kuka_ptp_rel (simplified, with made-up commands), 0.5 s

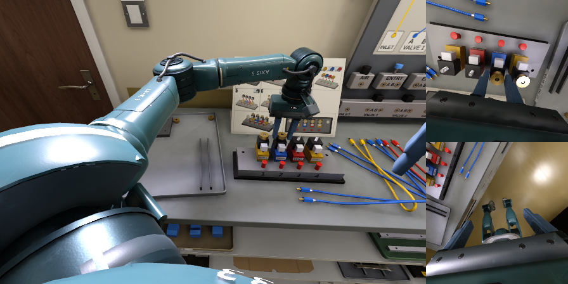R joints 126 25 -90 103 -55 97 -99, 349 -51 1206, 0 0 -100, 0 -100 0, 110. L joints 92 38 -86 78 -90 95 78, 548 227 1020, 0 0 -100, -62 79 0, 33. Torso joints 421. Base. Head 46 40. Camera 89 61 1359, 54 55 -64, 72 -70 0

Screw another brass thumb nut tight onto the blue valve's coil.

R: PTP_REL {A1 -0.43, A2 -0.05, A3 0.66, A4 -0.19, A5 -0.24, A6 0.54, A7 0.21}
L: PTP_REL {A1 1.04, A2 0.03, A3 -1.46, A4 -0.08, A5 1.04, A6 -0.66, A7 59.68}
SET_torso({t1 -1.2})
